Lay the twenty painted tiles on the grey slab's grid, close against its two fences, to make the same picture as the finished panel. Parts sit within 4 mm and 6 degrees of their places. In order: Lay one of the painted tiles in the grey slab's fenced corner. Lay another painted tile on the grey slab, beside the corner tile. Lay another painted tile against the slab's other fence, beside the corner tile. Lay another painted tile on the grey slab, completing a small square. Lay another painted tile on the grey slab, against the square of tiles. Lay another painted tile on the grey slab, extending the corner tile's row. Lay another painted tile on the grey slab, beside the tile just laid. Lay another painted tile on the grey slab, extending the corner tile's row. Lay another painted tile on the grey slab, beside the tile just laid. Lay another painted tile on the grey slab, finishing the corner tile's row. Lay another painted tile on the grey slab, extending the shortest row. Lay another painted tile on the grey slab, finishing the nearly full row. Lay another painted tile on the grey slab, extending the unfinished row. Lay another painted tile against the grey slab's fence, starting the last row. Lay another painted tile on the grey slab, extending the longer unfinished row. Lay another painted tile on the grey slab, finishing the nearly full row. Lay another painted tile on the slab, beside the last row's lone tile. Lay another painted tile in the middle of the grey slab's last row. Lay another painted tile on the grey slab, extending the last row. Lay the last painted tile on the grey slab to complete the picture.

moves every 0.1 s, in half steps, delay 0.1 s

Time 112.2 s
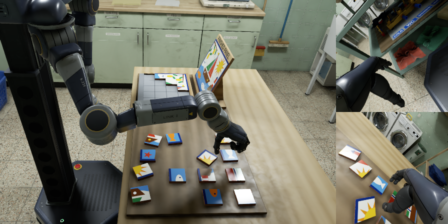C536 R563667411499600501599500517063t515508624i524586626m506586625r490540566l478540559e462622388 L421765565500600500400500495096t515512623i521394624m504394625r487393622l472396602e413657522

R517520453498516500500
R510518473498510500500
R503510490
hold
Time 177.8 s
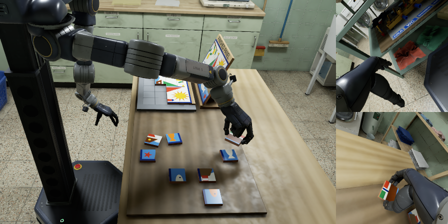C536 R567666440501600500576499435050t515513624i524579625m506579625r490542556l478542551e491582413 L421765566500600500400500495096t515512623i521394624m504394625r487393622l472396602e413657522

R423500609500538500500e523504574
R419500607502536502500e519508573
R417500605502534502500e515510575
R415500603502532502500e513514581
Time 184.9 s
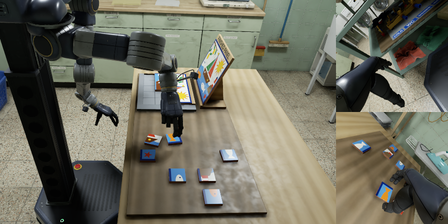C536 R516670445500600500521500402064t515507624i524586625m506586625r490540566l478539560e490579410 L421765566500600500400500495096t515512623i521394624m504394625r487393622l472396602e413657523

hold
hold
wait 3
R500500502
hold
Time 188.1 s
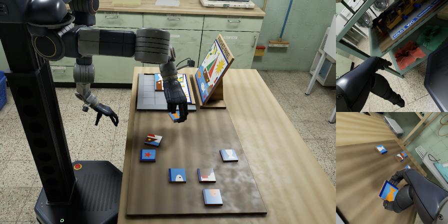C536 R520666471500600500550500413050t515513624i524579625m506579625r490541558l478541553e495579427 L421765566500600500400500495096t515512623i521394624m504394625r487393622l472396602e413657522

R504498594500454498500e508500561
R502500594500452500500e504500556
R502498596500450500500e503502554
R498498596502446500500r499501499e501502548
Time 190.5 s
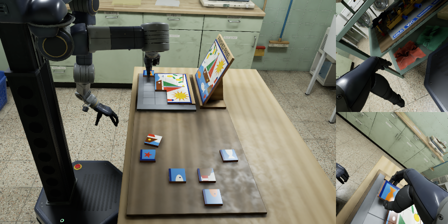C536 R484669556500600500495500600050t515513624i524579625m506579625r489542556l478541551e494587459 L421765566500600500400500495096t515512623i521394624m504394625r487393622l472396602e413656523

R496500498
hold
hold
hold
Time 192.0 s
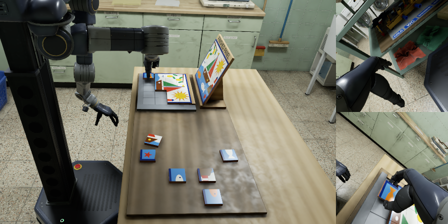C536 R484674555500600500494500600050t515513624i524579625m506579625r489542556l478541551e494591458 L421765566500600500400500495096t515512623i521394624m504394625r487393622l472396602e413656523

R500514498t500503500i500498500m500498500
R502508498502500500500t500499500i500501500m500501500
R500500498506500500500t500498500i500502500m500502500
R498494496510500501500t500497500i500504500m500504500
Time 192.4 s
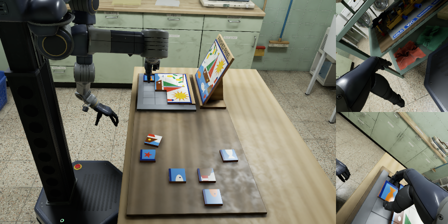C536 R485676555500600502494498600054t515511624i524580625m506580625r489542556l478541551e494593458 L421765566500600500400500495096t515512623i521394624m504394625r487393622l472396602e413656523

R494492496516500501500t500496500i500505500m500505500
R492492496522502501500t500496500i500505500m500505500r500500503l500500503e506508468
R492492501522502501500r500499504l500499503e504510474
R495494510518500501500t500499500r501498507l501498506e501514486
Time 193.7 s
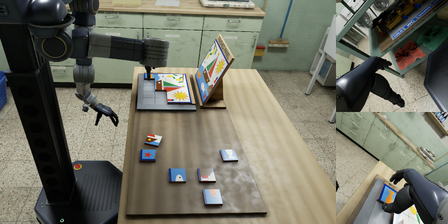C536 R484674561499598519495481598064t515506624i524586625m507586625r490540566l479539559e494598455 L421765566500600500400500495096t515512623i521394624m504394625r487393622l472396602e413657522

hold
hold
R498498500t500503500
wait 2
R498498494
R499492486t500504500
R499474484498498498500
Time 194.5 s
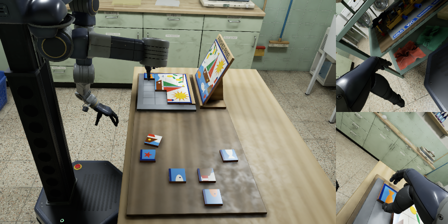C536 R484673560499598519495481598062t515509624i524586625m507586625r490540566l478539560e494598454 L421765566500600500400500495096t515512623i521394624m504394625r487393622l472396602e413657522

R499458478492494497500t500500501
R503462458488488499500t500498500e506480466
R506478432484480499500e505496448
R508492404482470497500e504504430
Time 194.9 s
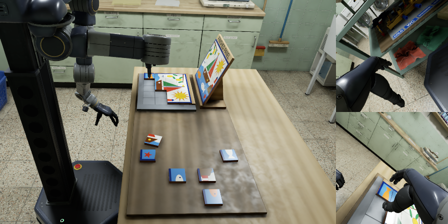C536 R485666551499599511486489598063t515508624i524586625m507586625r490540566l478539560e496593447 L421765566500600500400500495096t515512623i521394624m504394625r487393622l472396602e413656523

R509498384482464497500e501508420
R510496374486462497500e494512405
R508498368490460497500e486516403
R510500366494458498500e480514405
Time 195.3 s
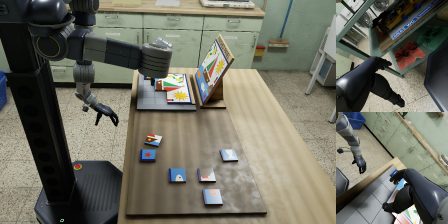C536 R488666524500600501459499591063t515508624i524586625m507586625r490540566l478539560e495596427 L421765566500600500400500495096t515512623i521394624m504394625r487393622l472396602e413657522

R510500368498458500500e474512408
R510500368498460502500e469512416
R512500367498460502500e465506420
R512500367498460500500e466498432
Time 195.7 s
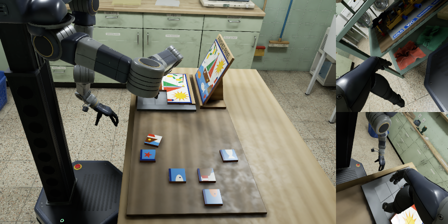C536 R491666496500600501433500574063t515508624i524586625m507586625r490540566l478539560e488598408 L421765566500600500400500495096t515512623i521394624m504394625r487393622l472396602e413657522

R512500369498460500500e466492438
R512500367498460500500e465490444
R512502367498460500500e467484450
R512502373498462500500e469486458
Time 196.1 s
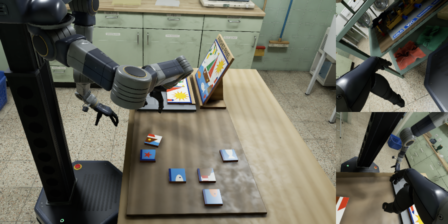C536 R493666467501600501414500551063t515508624i524586625m507586625r490540566l478539560e480596394 L421765566500600500400500495096t515512623i521394624m504394625r487393622l472396602e413657522

R509504382498464500500e472488466
R508512400496470500500e479492477
R507520420496476500500e487496485
R505524446498484500500e494500494
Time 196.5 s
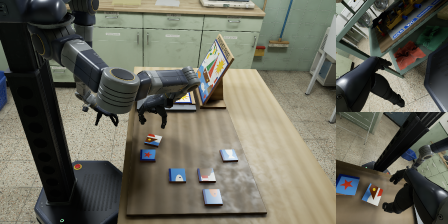C536 R495668446500600501405500531063t515508624i524586625m507586625r490540566l478539560e474594388 L421765566500600500400500495096t515512623i521394624m504394625r487393622l472396602e413657523

R504522468498490500500
R501512488
hold
hold
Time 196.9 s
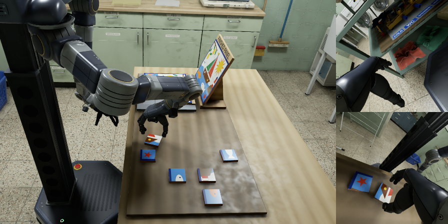C536 R496671441500600500403500526063t515508624i524586625m507586625r490540566l478539560e474595387 L421765565500600500400500495096t515512623i521394624m504394625r487393622l472396602e413657522

R498498500
R498500500
R498514500
R498526500
R498530502
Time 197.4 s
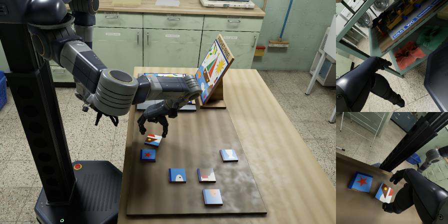C536 R496673441500600500404500526063t515508624i524586625m507586625r490540566l478539560e474597388 L421765565500600500400500495096t515512623i521394624m504394625r487393622l472396602e413657522

R498528502t500505500i500496500m500496500
R498520500i500495500m500495500
R498512500t500505500i500495500m500495500
Rt500505500i500495500m500495500
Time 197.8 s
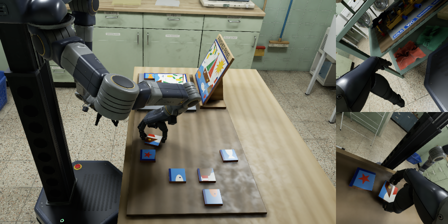C536 R496679441500600500404500526056t515511624i524582625m507582625r490540566l478539560e474600388 L421765566500600500400500495096t515512623i521394624m504394625r487393622l472396602e413657522

Rt500504500i500495500m500495500
Rt499500500i500499500m500499500
Rt500505500i499499500m500499499r500500499l501501499
Rt501510499i499497500m500497499r500500497l501501498
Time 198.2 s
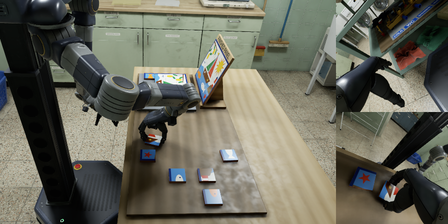C536 R496679441500600500404500526053t515512624i524580625m507580625r490540566l479539560e474600388 L421765566500600500400500495096t515512623i521394624m504394625r487393622l472396602e413657522

Rt501513499i499495500m500495499l501500497
R498496502t501511499r500500497l501500497
R497476508500504500500t501512499i500493499m500493499r500500497e504484500
R499454518500508500500r500500497l501500498
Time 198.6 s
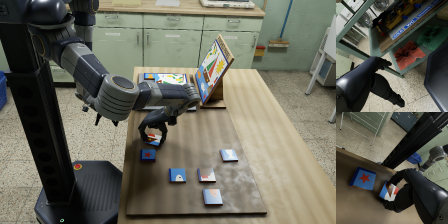C536 R496677442500600500404500527051t515514624i524580626m507580625r490540563l479539556e474598388 L421765565500600500400500495096t515512623i521394624m504394625r487393622l472396602e413657522

R501442542500520500500r500500497l500500498
R502442568500534500500r500500497l500500498e510486507
R504460594500546500500e517496517
R505482613500554500500m499494499r500501497l500501498e522506525
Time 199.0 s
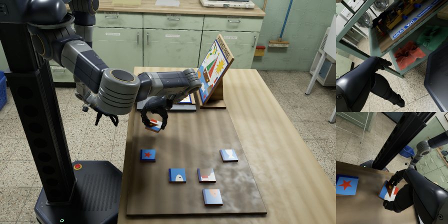C536 R497667455500600500413500549050t515514624i524579625m507579625r490540559l479539554e476595390 L421765565500600500400500495096t515512623i521394624m504394625r487393622l472396602e413657522

R504494623500560500500e524510530
R504498627500562500500e524512532
R506500627502562498500r500501499l500501499e528512540
R506500627502562498500e531498544
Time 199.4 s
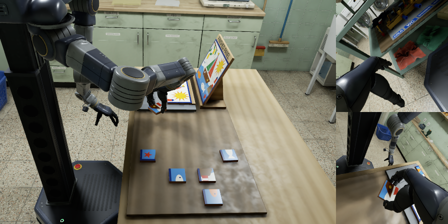C536 R498666482500600499443501582050t515514624i524579625m506579625r490541557l479541552e482597397 L421765566500600500400500495096t515512623i521394624m504394625r487393622l472396602e413657522

R504500623502562498500e535488552
R505502615502558498500r499501499l500501499e536482560
R502508596502548498500e532478558
R501512576502538498500e527480554
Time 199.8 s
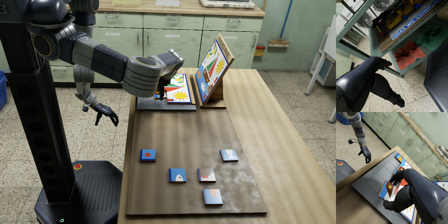C536 R500667507499600499481500598050t515514624i524579625m506579625r490542556l478542551e490593410 L421765566500600500400500495096t515512623i521394624m504394625r487393622l472396602e413657522

R501514550502524498500e519486545
R502512528500514498500e510494527
R501506510e505496514
R498502502e502498504
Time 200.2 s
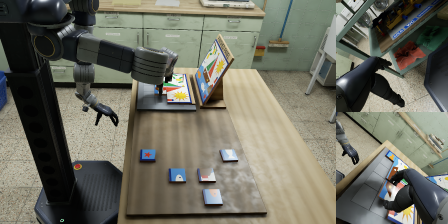C536 R500669514500600500494500600050t515514624i524579625m506579625r490542556l478542551e493591417 L421765566500600500400500495096t515512623i521394624m504394625r487393622l472396602e413657522

Re500500500
hold
hold
hold
hold
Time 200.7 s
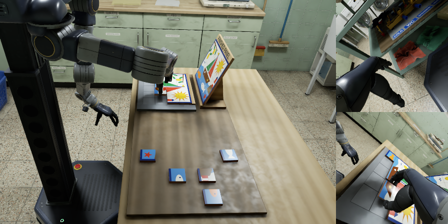C536 R500669514500600500494500600050t515514624i524579625m506579625r490542556l478542551e493591417 L421765566500600500400500495096t515512623i521394624m504394625r487393622l472396602e413657522

R498512500
R498526500500498500500
R498528500
R500522500t500509499i500496500m500496499r500501500
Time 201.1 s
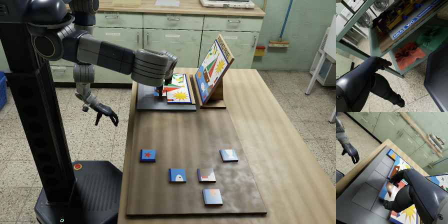C536 R500674514500600500493500600050t515514624i524579625m506579625r490542556l478542551e492594417 L421765566500600500400500495096t515512623i521394624m504394625r487393622l472396602e413657522

R502514500t500503500i500499500m500499500
R502508500t500499500i500501500m500501500r500499500
R500500500504500500500t500498500i500502500m500502500r500499500
R498494498510500501500t500497500i500503500m500503500
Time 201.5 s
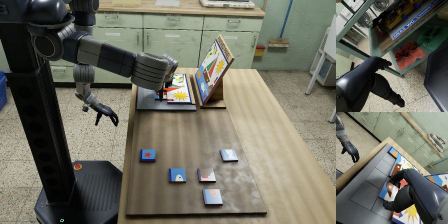C536 R501676514500600501493499600054t515512625i524580625m506581625r490542556l478542551e492597417 L421765566500600500400500495096t515512623i521394624m504394625r487393622l472396602e413657522

R494492496518502501500t500496500i500504500m500504500
R492492496524502502500t500496500i500505500m500505500r500500503l500498504
R494492502522502501500r500499503l500499503
R495492512516502501500m500502500r500499507l501498506e487528487
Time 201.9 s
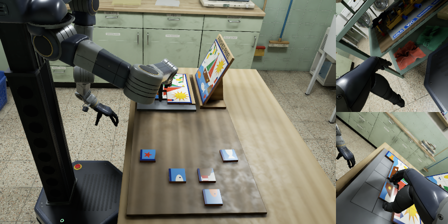C536 R500674515499599516494484599063t515508625i524586625m506586625r490541559l478540553e487605409 L421765566500600500400500495096t515512623i521394624m504394625r487393622l472396602e413657522

R499496522510502501500l501500503e499512508
R502498526l500500503e507504518
R502500524r500500502l500500502
R499500520r500500502
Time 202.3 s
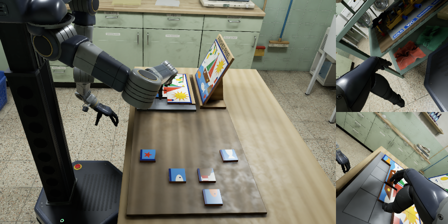C536 R500674520498598520495480598064t515507624i524586625m506586625r490540564l478540557e488606412 L421765566500600500400500495096t515512623i521394624m504394625r487393622l472396602e413657522

Rr500500502
Rt500501500l501500501
R498498500r500500501
Rt500502500
R498498500l500499501
R498498494
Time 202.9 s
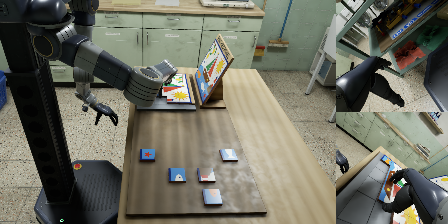C536 R500674521499598520495480598065t515506624i524586625m506586625r490540566l479540559e488606413 L421765566500600500400500495096t515512623i521394624m504394625r487393622l472396602e413657522

R499492488t500503500
R501474486496504500500t500501500
R503458482490510499500
R510464467486526499500t500499500e516402497
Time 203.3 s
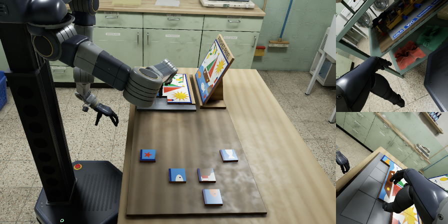C536 R501670518499598518498482598063t515508624i524586625m506586625r490540566l478539560e489600411 L421765566500600500400500495096t515512623i521394624m504394625r487393622l472396602e413657522

R515480449484540501500
R518490439486546503500e499410490
R518496439490548503500e484476465
R520500437490550503500e477522450
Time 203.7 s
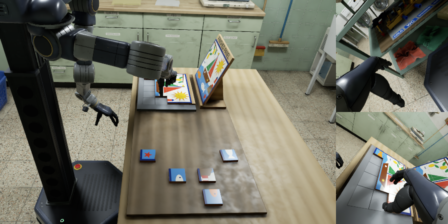C536 R505666507502600507526493596063t515508624i524586625m506586625r490540566l478539560e489583407 L421765566500600500400500495096t515512623i521394624m504394625r487393622l472396602e413657522

R527500424490562505500e466540440
R534498406492574505500e456546435
R537498398496580502500e450544435
R537498396498582500500e451538445
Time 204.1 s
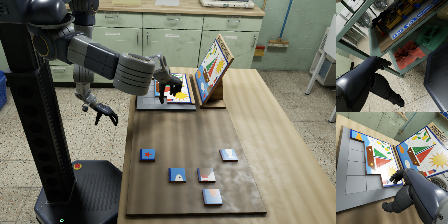C536 R511666489500600500568500573063t515508624i524586625m506586625r490540566l478539560e480592393 L421765565500600500400500495096t515512623i521394624m504394625r487393622l472396602e413657522

R535498394500582500500
R535500394500582500500
R535502394498582500500e469524476
R537500396498580500500
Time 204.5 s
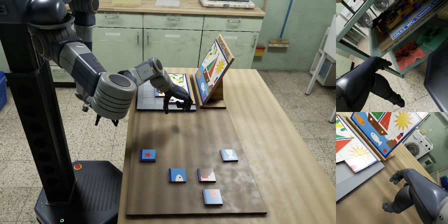C536 R519666466500600501598500520063t515508624i524586625m506586625r490540566l478539560e470599385 L421765565500600500400500495096t515512623i521394624m504394625r487393622l472396602e413657522

R537500396498580502500
R535500394500582502500e490516497
R535500394498582500500e496512500
R535500394498582500500e502514506
